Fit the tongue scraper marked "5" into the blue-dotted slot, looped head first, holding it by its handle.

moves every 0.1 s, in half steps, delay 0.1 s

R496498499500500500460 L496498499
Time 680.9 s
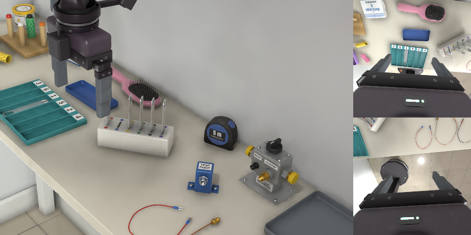C533 R464629458500600500566500425110e435529395 L443642568500600500566500425110e363615535

R504506501504502495460
R513518504508502486460
R524528505512504479500
R531534507516506473500
R535538510517506469460
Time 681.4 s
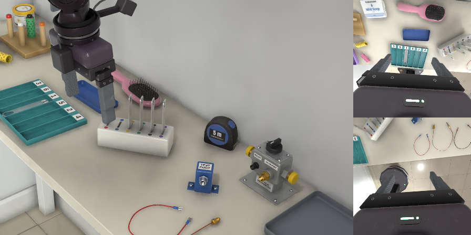C533 R469634459512599507564498423089e435532392 L443642568500600500566500425110e363615535

R534540512517508468460
R535538514519508468466
R533538516521508471500
R532538517521510471500
R534536520520512472500
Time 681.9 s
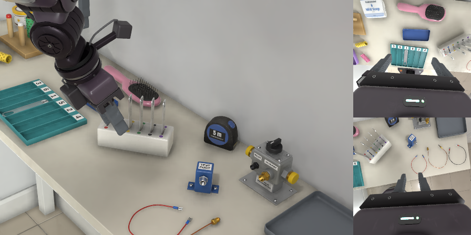C533 R479645463539589522557495418033e436545384 L443642568500600500566500425110e363615535

R530534525520512474500
R529532531521512477500
R524528532520514481500e471650469
R518522532516516486500e455674475
R511516536513516491500
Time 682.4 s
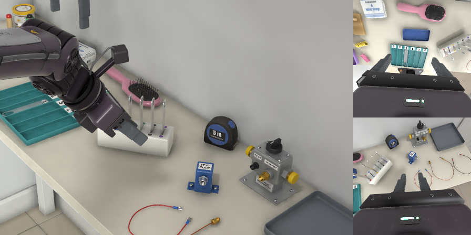C533 R488655471560574531545501411033e434571378 L443643568500600500566500425110e363615535

R505512549512518495500 L496498501
R499508568509524505500
R492504581507528512500
R484494581502526515500
R478490571499522518500
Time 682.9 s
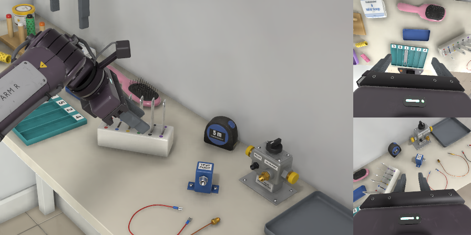C533 R488658487563574523524509403033e427611389 L443642568500600500566500425110e363615535

R478486564496522520500
R477486560495522519500
R474488561493522519500
R473488567491524518500
R474490576489528518500
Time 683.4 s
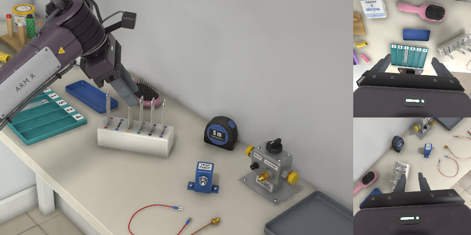C533 R483655505552585507502507400033e414635433 L443642568500600500566500425110e363615535

R479500581490530514500
R485512575492530508500
R493520556496524501500
R498520535501516498500
R501518513
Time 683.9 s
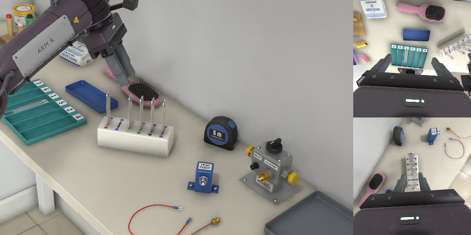C533 R479657525544589489477499403033e419628456 L443643568500600500566500425110e363615535

R498514499
R497508497
R498504499
hold
hold
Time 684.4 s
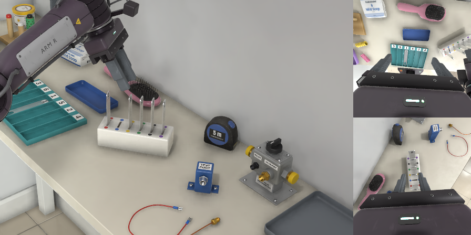C533 R480660525544589489476500403033e421627455 L443642568500600500566500425110e363615535

R496498499
hold
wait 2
R496496499
R494496498
hold
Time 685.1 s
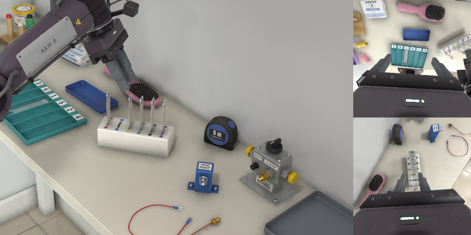C533 R480660525544589489476500403033e421627455 L443642568500600500566500425110e363615535

hold
R509496490499498498500
R521496483
R534504483
R542518485
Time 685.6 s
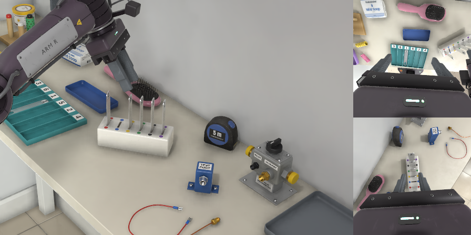C533 R482660524545589489477500403033e422627454 L442642568500600500566500425110e363615535

R541528489
R534532491
R523530492
R514528494
R507522498
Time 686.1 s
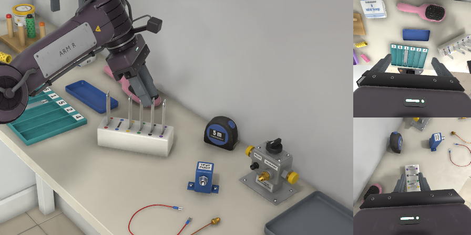C533 R492668521545589489477499403033e429623450 L443642568500600500566500425110e363615535

R502516499
R498508499
R496504499
hold
hold
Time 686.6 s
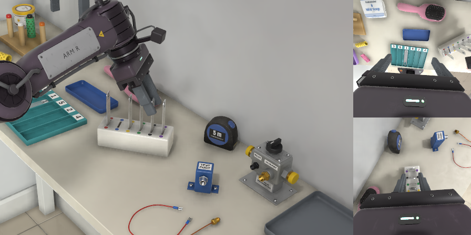C533 R494672520545589489477500403033e431622449 L443642568500600500566500425110e363615535

R496496501500498500484
hold
hold
hold
hold
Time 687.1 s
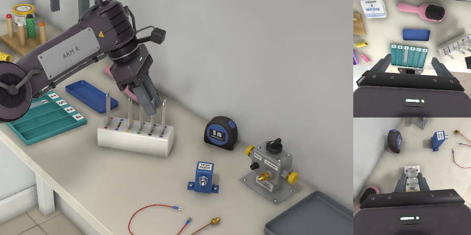C533 R494672520545589489477499403023e431622449 L443642568500600500566500425110e363615535

hold
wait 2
R498488499500500500504
R498478499
R496464499
R496452499
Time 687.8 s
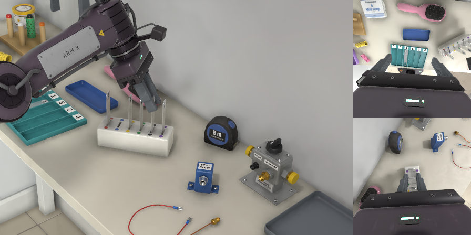C533 R494670520545589489478500403021e430622449 L443642568500600500566500425110e363615535

R496448499
R495454496
R484470483
R474484468
R462492466
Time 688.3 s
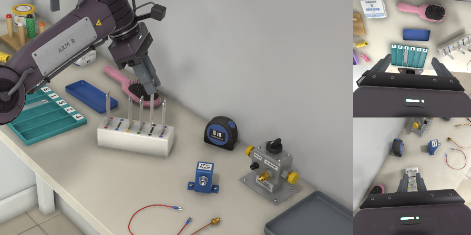C533 R493659519545589490478500403021e427625451 L443642568500600500566500425110e363615535

R453494476e468522497
R448498494500502500500
R447500510
R454502522
R465504530
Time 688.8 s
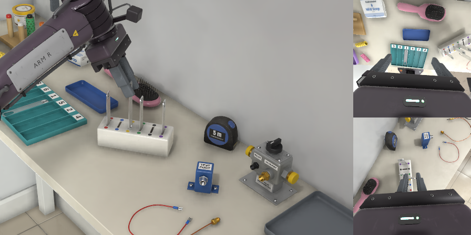C533 R481658515545589490477500403021e417631449 L443642568500600500566500425110e363615535

R476504533
R485504531
R493502525
R496500520
R497500512
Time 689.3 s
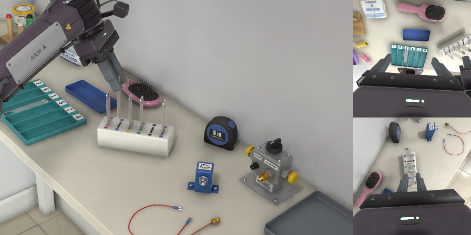C533 R475660523545589489477500403021e417630453 L443642568500600500566500425110e363615535

R498500506
R498502501
R498502499
hold
hold
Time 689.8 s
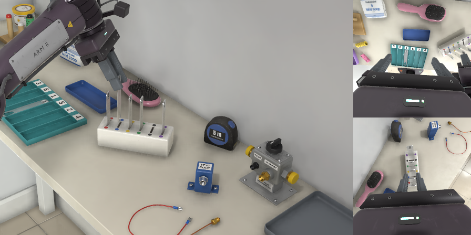C533 R475661525545589489477500403021e418629454 L443642568500600500566500425110e363615535

hold
R496502499
R496506499
R496506499
R498504501
R498504499
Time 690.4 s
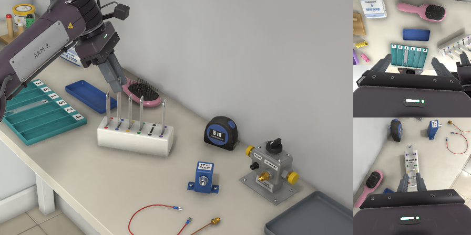C533 R475662525545589489477500403021e419629453 L443642568500600500566500425110e363615535

R498506499
R496514499
R496520499
R496528499
R498532499
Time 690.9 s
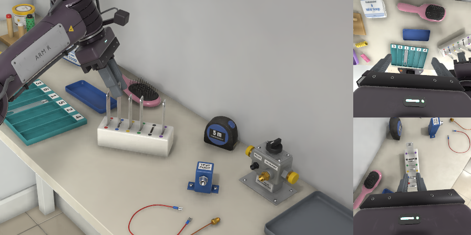C533 R475666525545589489477500403021e420629452 L443642568500600500566500425110e363615535

R498530499
R499522498
R496510499
hold
hold
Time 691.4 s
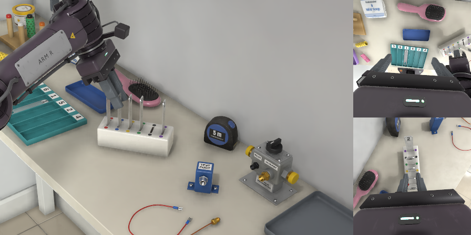C533 R475672525545589489477500403021e422628450 L442642568500600500566500425110e363615535

hold
R496504499499500502512
hold
hold
hold
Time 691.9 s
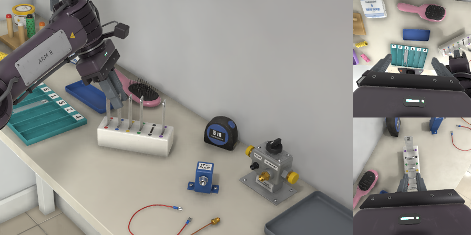C533 R475672525545589489477500403023e422628450 L443642568500600500566500425110e363615535

R498494499
R498478499
R496458499
R494436498
R492418498e476502535
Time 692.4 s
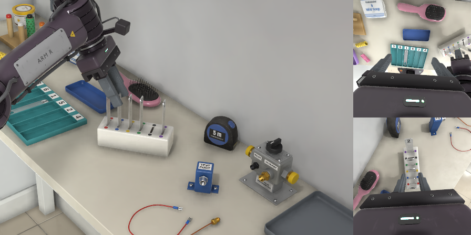C533 R476668525544589489477500403033e421629451 L443642568500600500566500425110e363615535

R480416484e464508533
R469426470e455516520
R466448466e464516502
R473468472e480512488
R483486485
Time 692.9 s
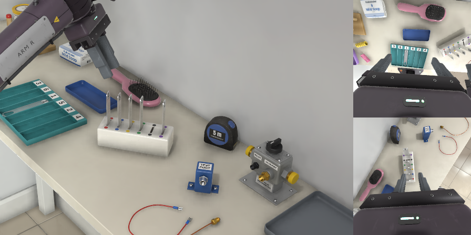C533 R470649519544589490477500403033e410633456 L442642568500600500566500425110e363615535

hold
R498500499
hold
hold
hold
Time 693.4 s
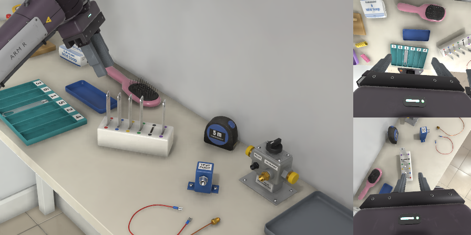C533 R469648518544589489477500403033e408634454 L443643568500600500566500425110e363615535

hold
hold
hold
hold
hold
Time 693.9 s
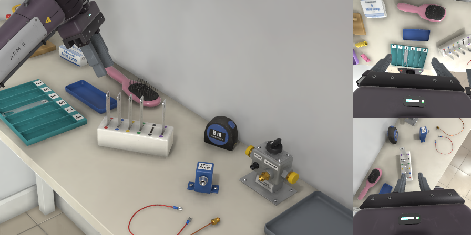C533 R468648518544589489477500403033e408634454 L443642568500600500566500425110e363615535

hold
hold
hold
hold
hold
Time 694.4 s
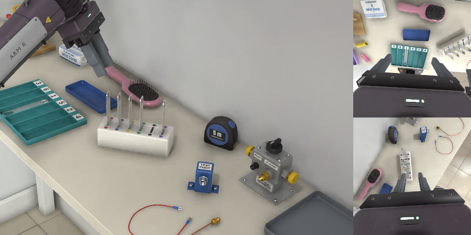C533 R468648518544589489477500403033e408634454 L443642568500600500566500425110e363615535

done
